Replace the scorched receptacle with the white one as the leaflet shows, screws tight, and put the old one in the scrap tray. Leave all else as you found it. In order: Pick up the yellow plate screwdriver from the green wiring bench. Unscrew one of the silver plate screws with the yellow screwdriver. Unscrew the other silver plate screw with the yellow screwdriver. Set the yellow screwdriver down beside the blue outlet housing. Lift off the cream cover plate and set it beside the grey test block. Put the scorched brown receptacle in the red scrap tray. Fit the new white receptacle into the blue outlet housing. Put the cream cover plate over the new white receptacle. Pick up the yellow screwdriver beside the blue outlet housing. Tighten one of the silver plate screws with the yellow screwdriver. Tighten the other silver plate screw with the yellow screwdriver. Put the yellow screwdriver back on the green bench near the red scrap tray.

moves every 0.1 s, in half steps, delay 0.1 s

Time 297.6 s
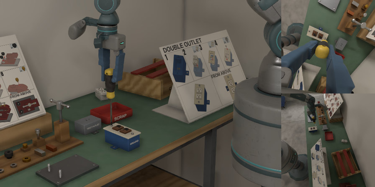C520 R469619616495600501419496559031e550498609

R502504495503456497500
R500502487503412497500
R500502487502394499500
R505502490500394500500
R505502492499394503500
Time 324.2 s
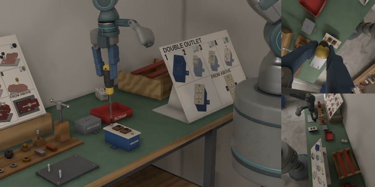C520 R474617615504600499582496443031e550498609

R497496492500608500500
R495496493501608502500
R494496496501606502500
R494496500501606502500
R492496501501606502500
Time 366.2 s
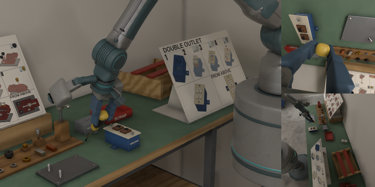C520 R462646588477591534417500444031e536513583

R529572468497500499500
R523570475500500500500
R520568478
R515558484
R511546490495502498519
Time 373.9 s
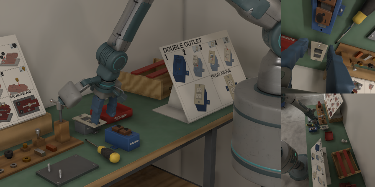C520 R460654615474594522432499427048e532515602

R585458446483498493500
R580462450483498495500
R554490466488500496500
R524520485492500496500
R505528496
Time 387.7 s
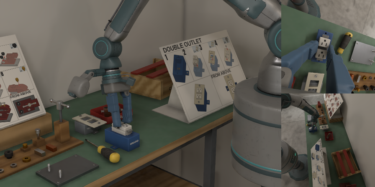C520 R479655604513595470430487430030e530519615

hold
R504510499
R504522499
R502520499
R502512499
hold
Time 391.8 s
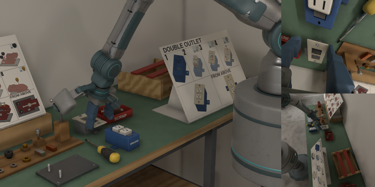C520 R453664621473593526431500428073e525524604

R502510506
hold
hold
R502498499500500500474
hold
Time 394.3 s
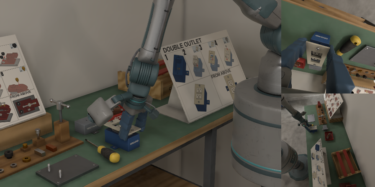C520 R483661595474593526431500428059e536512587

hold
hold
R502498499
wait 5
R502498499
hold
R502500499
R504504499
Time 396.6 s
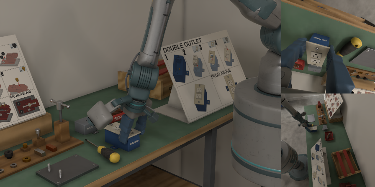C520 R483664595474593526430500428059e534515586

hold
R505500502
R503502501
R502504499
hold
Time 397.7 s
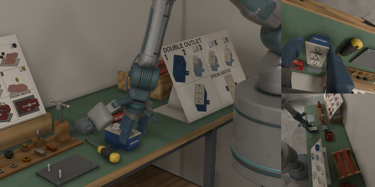C520 R483665595473593526431500428073e533515586

R505484496
R507470491
R512456487
R514450486
R510466492
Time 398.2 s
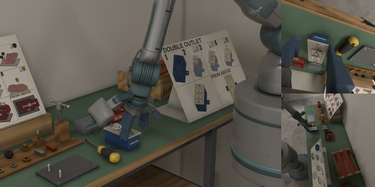C520 R484659593473593526431500428072e537511585

R506488498
hold
hold
R480496480503508503484
R456494454506516506500
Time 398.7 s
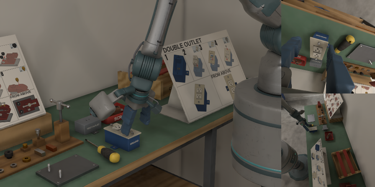C520 R485655592473593526431500428072e540508585

R448498425506522504500
R454502413504524505500
R467512427503518503500
R481522454501512502500
R489522483498506501500
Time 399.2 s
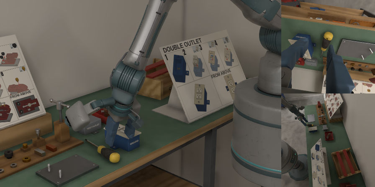C520 R473656574476590535418501442056e536517572

R496516499
R499506504
R501502502
hold
hold
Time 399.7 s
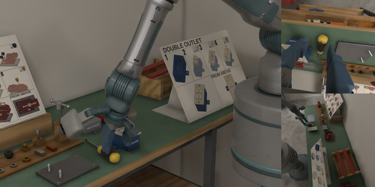C520 R471661572477591535417500444056e534521570

hold
R495522517500496500500
R487544530501494502500
R490548531
R499534520
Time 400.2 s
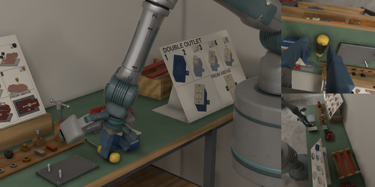C520 R469668576475591535418500442056e530525572

R503516509500500500500
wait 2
R504498499500500500460
R504498499500500500460
R503498501500500500460
hold
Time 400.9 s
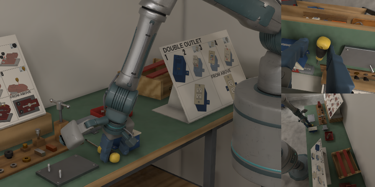C520 R469671578476591535418500442056e528529572

hold
hold
R504496499501500502460
R504496499501500502467
R502496499500500500500
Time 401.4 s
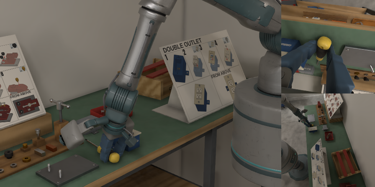C520 R469671578475591535418500442033e528529572

hold
hold
hold
R504472501
R506446504502496499500
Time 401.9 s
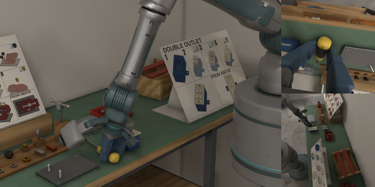C520 R469671578476591534418500442032e528529573

R516430522509484495500
R528426543517470488500
R540428562525456480500
R551432575529446475500
R555436576532444471500
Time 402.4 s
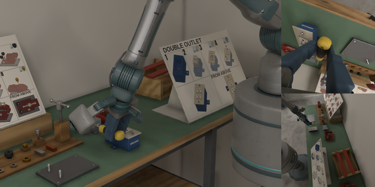C520 R474654587475589539434514426032e536515578

R553438570533444469500
R548442563533446467500
R542444557533446467500
R535446551533446467500
R532448546533448467500
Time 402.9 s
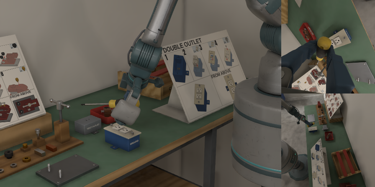C520 R486638605474582551489549414032e547502585

R526450542535448466500
R519452536535448466500
R515452531534452464500
R512452528535454462500
R506454523536454459500
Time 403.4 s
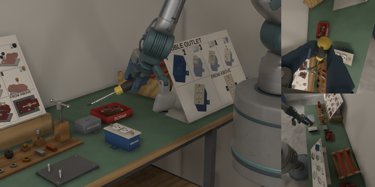C520 R492625616471573561547567442032e556495589

R500456519536456459500
R495460515536456459500
R487462511536456457500
R479464507536456457500
R473466501538458459500
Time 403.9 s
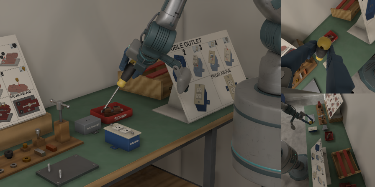C520 R490614621469562571586551494032e559493589

R469470496539460456500
R465474491537464457500
R471484491531472463500
R481498494523480475500
R492508496512488487500
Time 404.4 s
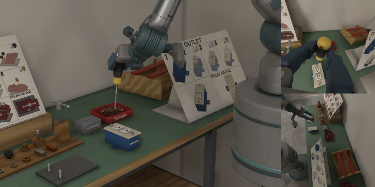C520 R482608620465551579593507536032e555496586

R502512499
R504508499
hold
R502500499
hold
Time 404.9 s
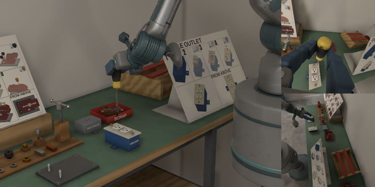C520 R480611620464548580591500542032e552499584

hold
R504498501
hold
hold
R490506495
R478516491
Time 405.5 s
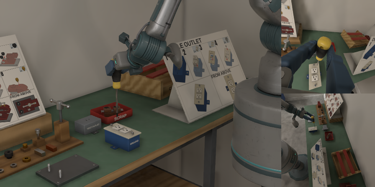C520 R480611620464548580591500542032e552499584

R479520495
R489518500
R497516503
R501514504
R501508502
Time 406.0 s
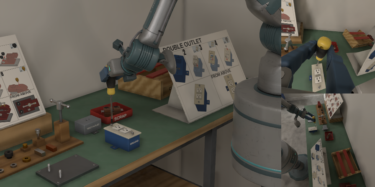C520 R476617619464548580591500541032e546504583

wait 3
R504500499
R503502501
hold
R503504501
hold
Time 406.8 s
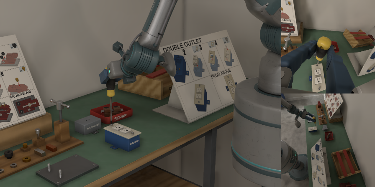C520 R475618620464548580591500541032e545505583

hold
R502504499485500493500
R503506497469500486500
R504510494454500478500
R504510492447500477500
R502510493446500475500
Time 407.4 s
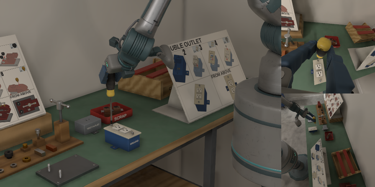C520 R475618619470565570591498541032e550499588

R502510493446500475500
R504510492444502475500
R507510491444502474500
R507510489443500472500
R508508487446498473500
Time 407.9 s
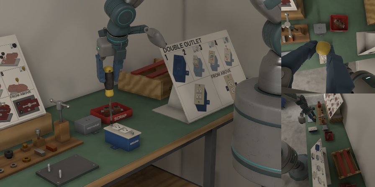C520 R474619618489595530592498540031e554495601

R509508488459498481500
R508508493476500487500
hold
R508508493492500495500
hold
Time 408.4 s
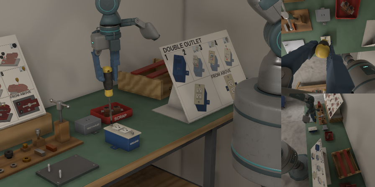C520 R474619617502600505591497541031e550498608

hold
R506506498497542497500
R504502499499584498500
R504502499499600498500
R505502496500602500500
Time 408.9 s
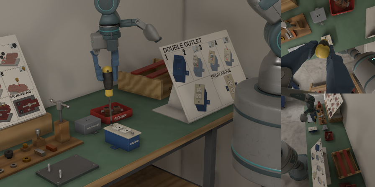C520 R474619616503600502599497512031e550498608

R506502494502602499500
R504502492502600499500
R502500493501600497500
R502500493501602497500
R502500493501602497500
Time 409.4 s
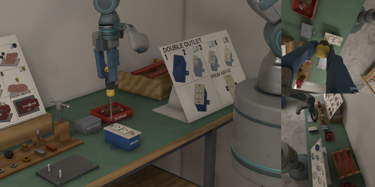C520 R474619614503600498567496425031e549498609

R502500493501600497500
R501500496499600498500
R499500496499594498500
R501500497499560496500
hold
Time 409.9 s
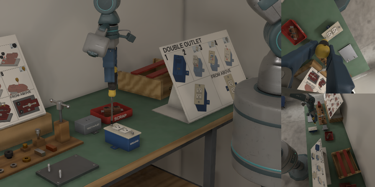C520 R472619613499600497479496402031e550498609

hold
hold
R500500500499544498500
R494502502499586498500
R495502504499600498500
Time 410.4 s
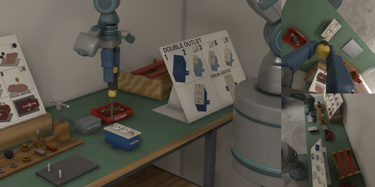C520 R471619613499600497458497409031e549498609

R498502505500602500500
R498502505500602500500
R500502506500600500500
R500502506500600500500
R502502506501602502500
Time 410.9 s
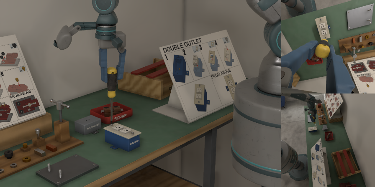C520 R469619615497600499402497482031e549499609

R505502507500602500500
R505502507498602501500
R506502506498602501500
R508502504501602502500
R508502504501600502500
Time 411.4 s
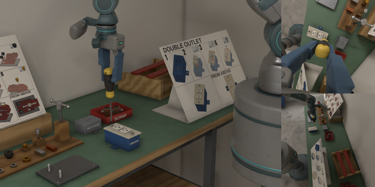C520 R469619617497600502429497571031e549499609

R508502504498594501500
R505502502498560501500
hold
hold
hold
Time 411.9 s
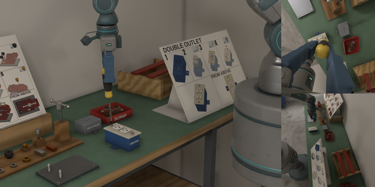C520 R471619618499600503486496599031e549499609

R502492499501482502500
R501486497501458502500
R499484496499428503500
R498490494498406501500
R497496492500396500500
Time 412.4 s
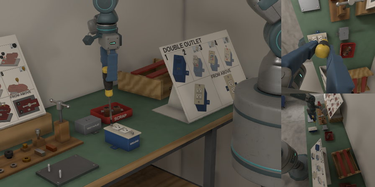C520 R470618617498600503456496590031e550498609

R499498492501394502500
R501496491499394503500
R503494490498394501500
R505496490498394501500
R505498492498394501500
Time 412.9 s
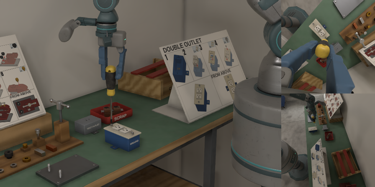C520 R469617615496600500401496510031e550498609

R508496493500394500500
R510496492500394500500
R511496494500394500500
R511496496499394498500
R512496498499394498500
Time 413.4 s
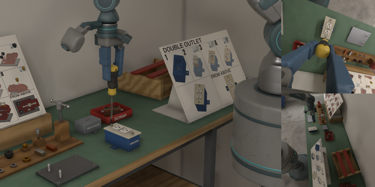C520 R471617613497600497439496421031e550498609

R513498500499394498500
R511498502500394500500
R512496504500392500500
R511496507499392498500
R509496507499394498500
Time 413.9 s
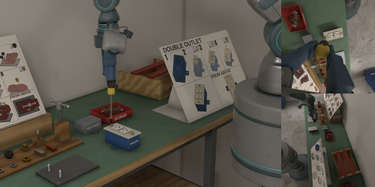C520 R473617614501600497536497407031e550498609

R507498508502394499500
R507498508502394499500
R505496507502394499500
R503496508500402500500
R502498506500440500500
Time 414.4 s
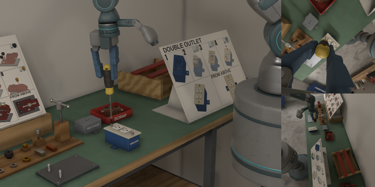C520 R474617616504600500598496482031e550498609

R503498503502480499500
R504496499503496501500
hold
hold
R501506502498480501500
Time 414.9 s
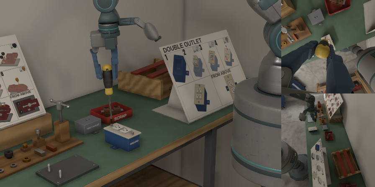C520 R474617616504600502599496510031e550498609

R501514504498472501500
R504510499500524500500
R505502492500586500500
R503502490500612500500
R501502491500618500500
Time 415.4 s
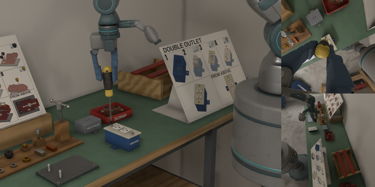C520 R474619616504600501599496491031e549499609

R499502492498618501500
R499502492499618503500
R497502492501618502500
R494502494500618500500
R492502496500618500500
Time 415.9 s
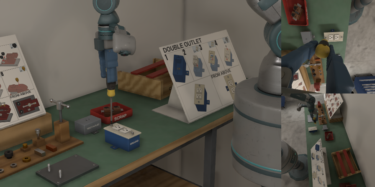C520 R473619614502600497535497407031e549499609

R496502499499610503500
R500502500499570504500
hold
R502502499500504500500
hold
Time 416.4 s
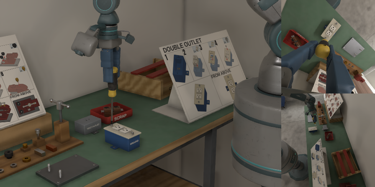C520 R471619613499600496462496408031e549499609

hold
R501502502501548502500
R497502503501596502500
R496502506501614502500
R496502508501614502500
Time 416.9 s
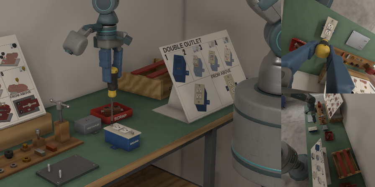C520 R470619614499600497432496427031e549499609

R499502509501614502500
R501502508501616502500
R503502509503616501500
R503502509502614499500
R505502509500614500500
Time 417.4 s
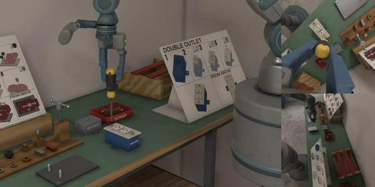C520 R469619616496600500404496527031e549499609

R509502507501616502500
R511502507503616501500
R510500505500604500500
R505492502500546500500
R502484499500482500500
